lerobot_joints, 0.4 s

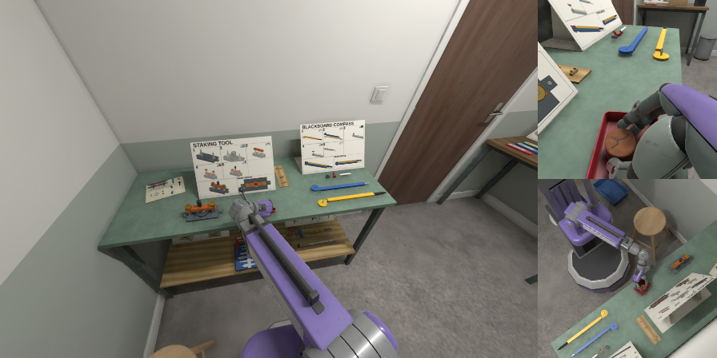R joints -22 81 37 -51 -73 139, 654 75 824, 60 -2 -80, -3 -100 0, 34, tips 15 21 122, 25 70 123, 6 70 123, -7 28 64, -17 31 56. Torso joints 556. Base. Head -10 41. Camera 39 157 1544, 74 -13 -66, -17 -98 0
{"j1.pos": -21.7, "j2.pos": 81.1, "j3.pos": 37.2, "j4.pos": -51.1, "j5.pos": -72.7, "j6.pos": 138.7, "grip.pos": 37, "thumb_x.pos": 14.5, "thumb_y.pos": 20.6, "thumb_z.pos": 122.3, "index_x.pos": 24.8, "index_y.pos": 69.9, "index_z.pos": 123.4, "middle_x.pos": 6.2, "middle_y.pos": 69.9, "middle_z.pos": 122.6, "ring_x.pos": -7.5, "ring_y.pos": 28.3, "ring_z.pos": 64.1, "little_x.pos": -17.1, "little_y.pos": 31.1, "little_z.pos": 56.1, "t1.pos": 555.7, "forward.pos": 0.0, "left.pos": 0.0, "turn_left.pos": 0.0, "pan.pos": -10.0, "tilt.pos": 40.9}

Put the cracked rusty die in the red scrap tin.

{"j1.pos": -21.7, "j2.pos": 82.1, "j3.pos": 35.4, "j4.pos": -50.9, "j5.pos": -73.3, "j6.pos": 137.8, "grip.pos": 44, "thumb_x.pos": 15.1, "thumb_y.pos": 16.1, "thumb_z.pos": 122.2, "index_x.pos": 24.2, "index_y.pos": 75.4, "index_z.pos": 123.4, "middle_x.pos": 6.2, "middle_y.pos": 75.4, "middle_z.pos": 122.7, "ring_x.pos": -9.0, "ring_y.pos": 28.3, "ring_z.pos": 64.0, "little_x.pos": -16.9, "little_y.pos": 31.2, "little_z.pos": 57.0, "t1.pos": 555.8, "forward.pos": 0.0, "left.pos": 0.1, "turn_left.pos": 0.0, "pan.pos": -10.0, "tilt.pos": 40.9}
